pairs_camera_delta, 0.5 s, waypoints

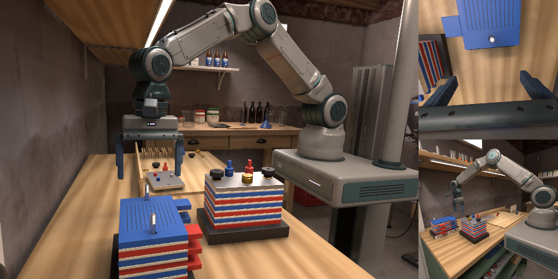R -129 69 578, -4 98 17, -95 1 -30, 110. Base. Camera 1180, 4 -98 -17

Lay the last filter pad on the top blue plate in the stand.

position x=-30 y=-45 z=+200 rotation rx=+0.2 ry=+0.1 rz=-0.1 | base forward=+0 left=+0 turn_left=+0.0
